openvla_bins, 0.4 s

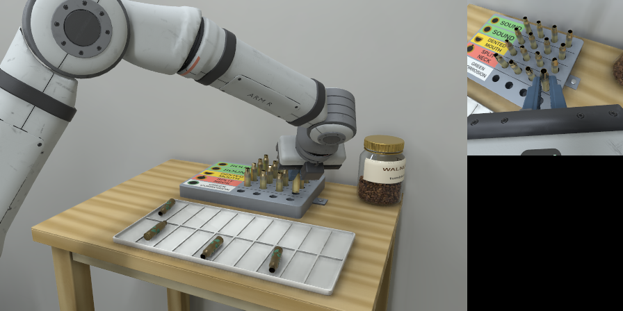R 126 35 850, -8 41 91, 100 0 9, 12. Camera 355, 0 -96 -29

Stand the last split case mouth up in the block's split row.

129 129 132 145 125 126 22
